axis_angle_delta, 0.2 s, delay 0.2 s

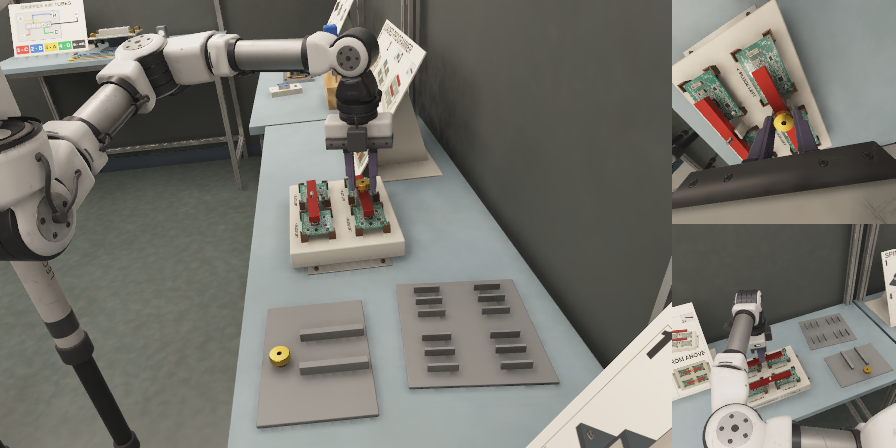R 689 234 88, 0 0 -100, 98 -20 0, 26. Base. Camera 625 -538 474, 1 86 -52, 99 -6 -8

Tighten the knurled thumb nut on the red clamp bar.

position: 0.1 0.0 0.0; rotation: 0.01 0.00 -1.00 55.2; gripper: 1.6
base: 0.0 0.0 0.0
